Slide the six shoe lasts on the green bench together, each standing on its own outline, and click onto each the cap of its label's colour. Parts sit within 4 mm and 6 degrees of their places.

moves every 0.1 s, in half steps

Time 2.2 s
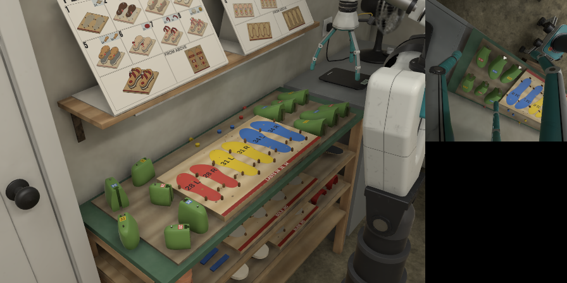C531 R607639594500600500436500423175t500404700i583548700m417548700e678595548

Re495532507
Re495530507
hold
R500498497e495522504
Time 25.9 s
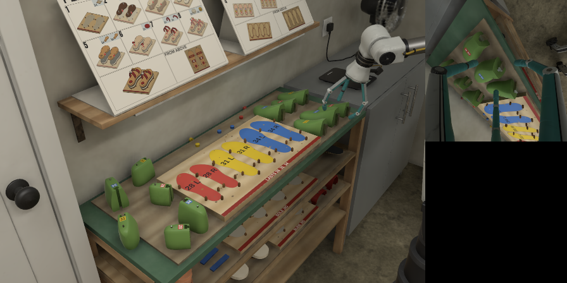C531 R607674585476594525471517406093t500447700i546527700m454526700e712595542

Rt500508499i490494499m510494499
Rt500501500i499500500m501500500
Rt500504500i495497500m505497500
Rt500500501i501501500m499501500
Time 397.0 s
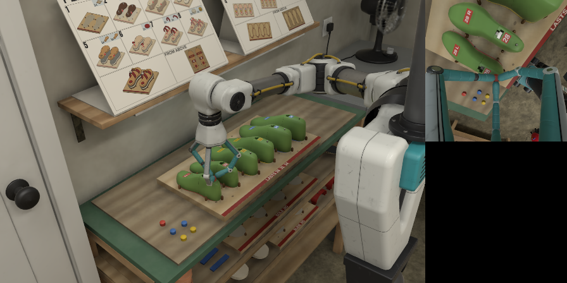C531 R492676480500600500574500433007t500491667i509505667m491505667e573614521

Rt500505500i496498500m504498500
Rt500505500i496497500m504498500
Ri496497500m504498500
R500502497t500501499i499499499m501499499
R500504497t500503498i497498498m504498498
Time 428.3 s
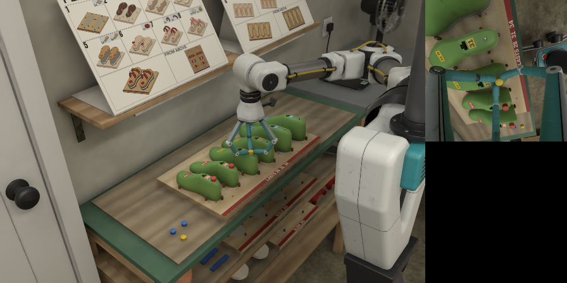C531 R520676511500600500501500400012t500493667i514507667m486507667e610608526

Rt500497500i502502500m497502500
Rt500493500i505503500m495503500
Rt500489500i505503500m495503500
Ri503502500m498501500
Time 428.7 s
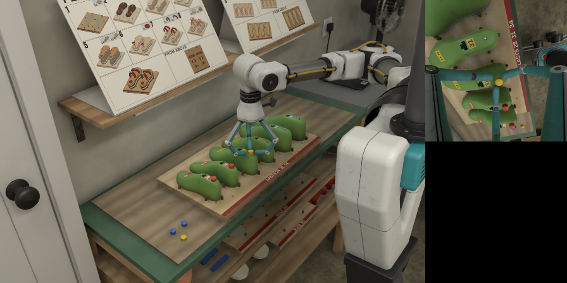C531 R520676511500600500501500400027t500484667i519510667m481510667e610608526

Rt500495501i499500500m501500500
Rm502499500
R500494497
R500490497
R500488494
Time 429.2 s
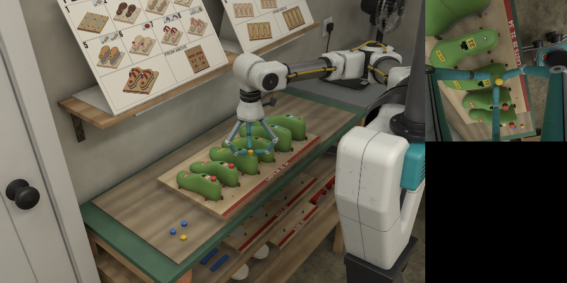C531 R520676511500600500501500400026t500481668i517510667m483510667e610608526

R501486489
R501488486
R501490486
hold
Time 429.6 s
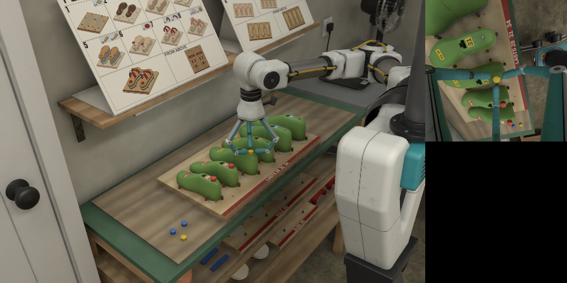C531 R520674510500600500501500400026t500481668i517510667m483510667e610608526

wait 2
Rt500503500i498499500m502499500
Rt500505500i496498500m504498500
Rt500505500m504498500
Rt500505500i496498500m504498500
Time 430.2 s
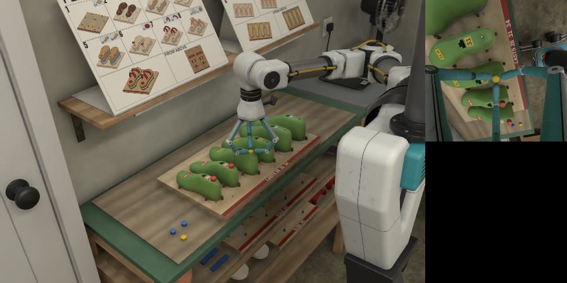C531 R520674509500600500501500400018t500485668i514508667m486508667e610608526

Rt500505500i496498500m504498500
Rt500505500i496498500m504498500
Rt500505500i496497500m504498500
Rt500505500i496497500m504498500
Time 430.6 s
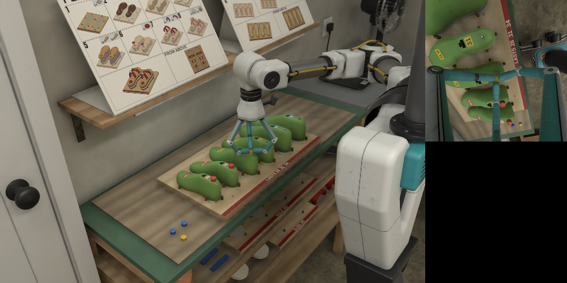C531 R520674509500600500501500400007t500492668i509506667m491506667e610608526

Rt500505500i496497500m504497500
Rt500504500i496498500m504497500
Ri496498500m504497500
R500500497t500502499i499499500m501499500
R500504497t500504498i497498498m503498498
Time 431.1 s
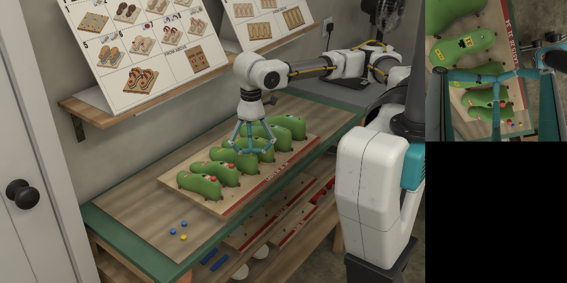C531 R520674509500600500501500400000t500495669i506504668m494503668e610608526

R500510497t500504497
R500516497
R500518494i497498498
R500518494t500505498i495497497m505496497
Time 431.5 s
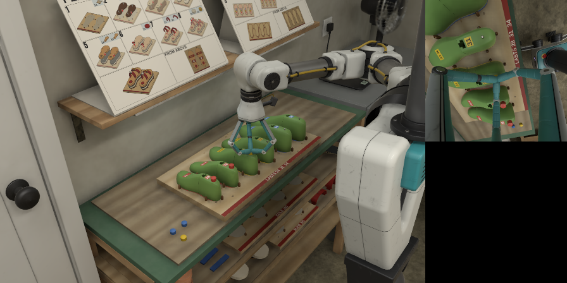C531 R520675510500600500501500400000t500496666i506504667m495504667e610608526

R500518494t500508497i491494495m509494495
Rt500510495i488493493m512493493
hold
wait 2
R500512494
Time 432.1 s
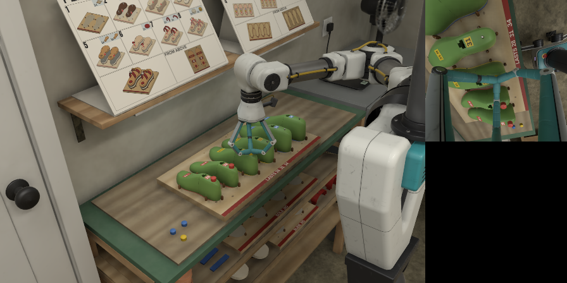C531 R520675510499600500501500400000t500497665i505504665m496504666e610608526

R500508494
R500502494
R499494493500498500500
R495482485500496500500
R488472476500494500500t500509496i490493494m510493494
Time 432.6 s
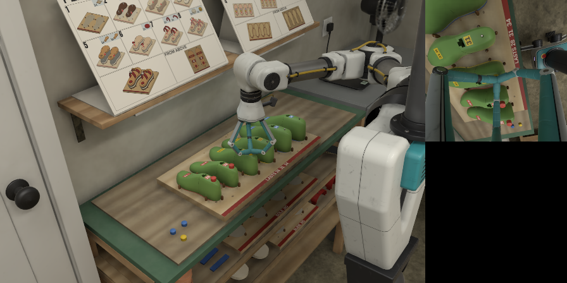C531 R520675509500600500502500400000t500497666i505504666m496504666e610608526

R469466458500488500500t500503497i495496496m505496496
R450470435500484500500t500492500i505502499m495501499
R430480412500482500500t500485501i511505501m489505501
R418490394502482499500t500485502i511506502m488506502e390506497
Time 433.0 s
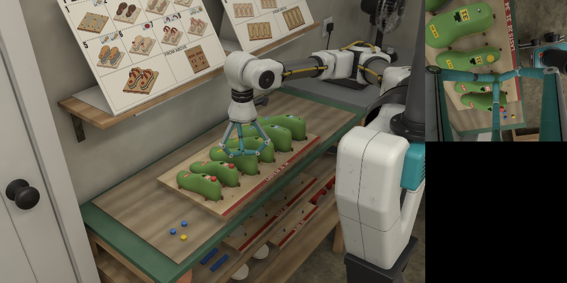C531 R512670499500600500511500401014t500486667i512507666m489506667e601608527

R410498385500484500500m492505502
R407500382501486502500
R408504379501486502500
R408506379500488500500
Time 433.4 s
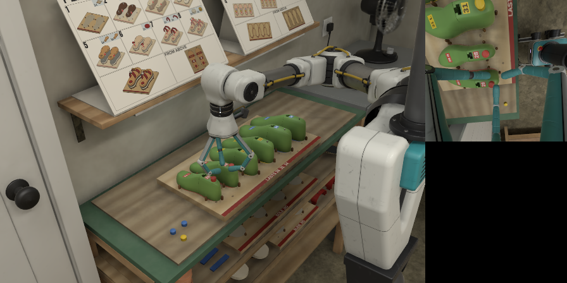C531 R497671480500600501519501402025t500480668i516509667m484510668e580610524

R409516381500488500500
R410528385500488500500
R414544390500488500500
R418558394498490501500
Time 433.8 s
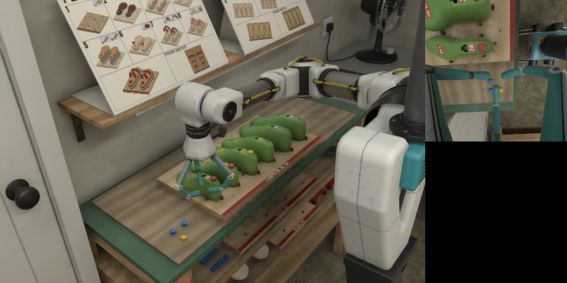C531 R483676462501600501525500403025t500480668i516509667m484510668e559613516

R422570399498490501500e408536439
R425574403500492503500
R434570417500492503500
R447562432
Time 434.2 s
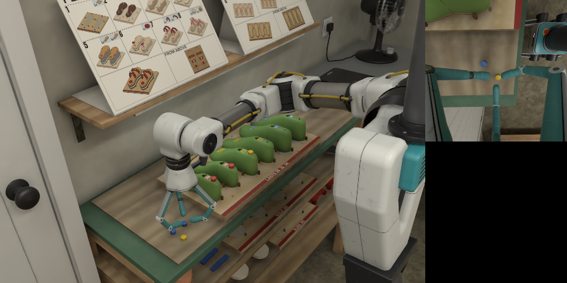C531 R471687448501600500530500404025t500480668i516509667m484510668e544619505

R465548456
R482532473501498502500
R491516487
hold
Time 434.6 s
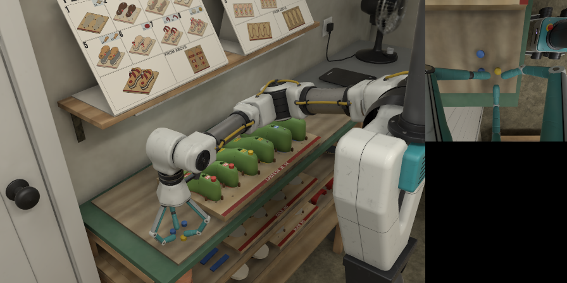C531 R468693443500600500531500405025t500480668i516509667m484510668e540622500

R499502496
hold
hold
hold
R503500500
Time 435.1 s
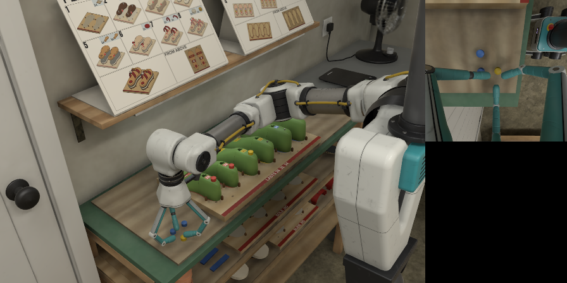C531 R468693443500600500531500405025t500480668i516509667m484510668e539623500

R505504503
R511510509
R513516512
R513520512
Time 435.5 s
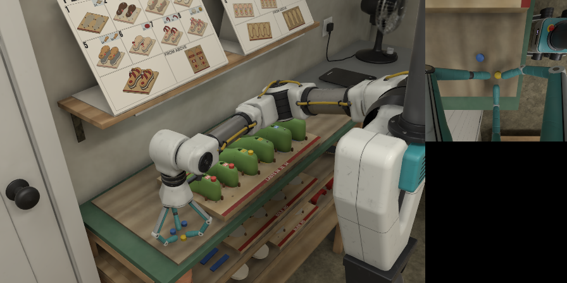C531 R469695445500600500531500405025t500480668i516509667m484510668e541623501

R511522509
R505520506
R501518502
R499514498
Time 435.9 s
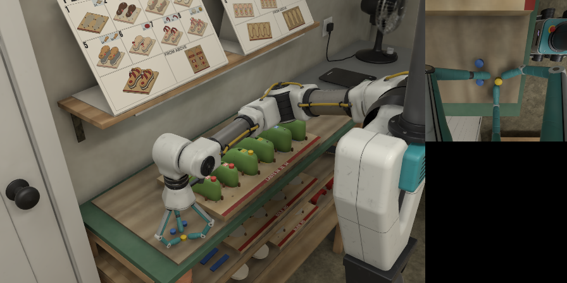C531 R470698446500600500531500405025t500480668i516509667m484510668e543625502

R500510497
hold
hold
Rt500502501i498499500m502498500
Rt500504501i496498500m504497500
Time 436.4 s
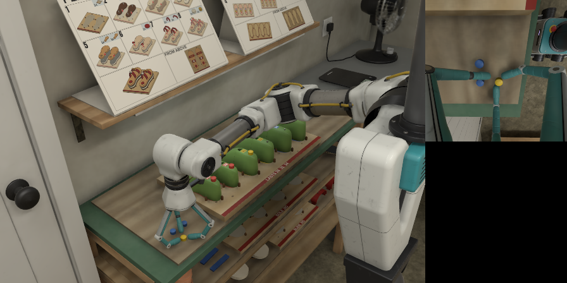C531 R470699447499600501531501405024t500482667i515509667m484509667e543625502

hold
Rt500504501i496498500m504498500
Rt500504501i499500500m501500500
Ri501500500
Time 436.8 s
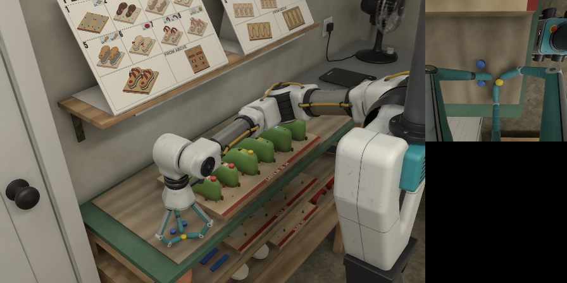C531 R470698447499600501531501405018t500484667i513507668m487507668e543625502

Rt500504501
Rt500504501
Rt500504501
Rt500505500m499500500
